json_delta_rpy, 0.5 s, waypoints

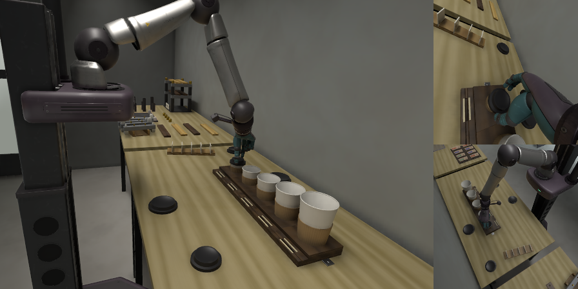R 558 16 85, 1 0 -100, 62 78 0, 66, tips 15 7 124, 24 87 126, 7 87 126, -10 40 66, -22 39 59. Base. Camera 68 -852 448, 39 87 -30, 92 -39 7

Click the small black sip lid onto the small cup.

{"arm": {"position": {"x": -21.1, "y": -26.6, "z": 30.9}, "grip": 0.72, "thumb": {"thumb_x": 0.0, "thumb_y": -2.0, "thumb_z": 0.0}, "index": {"index_x": 0.0, "index_y": 1.0, "index_z": -1.0}, "middle": {"middle_x": 0.0, "middle_y": 1.0, "middle_z": -1.0}, "ring": {"ring_x": 0.0, "ring_y": 0.0, "ring_z": 0.1}, "little": {"little_x": 0.2, "little_y": -0.7, "little_z": -0.3}}, "base": {"forward": -0.1, "left": -0.1, "turn_left": 0.0}}
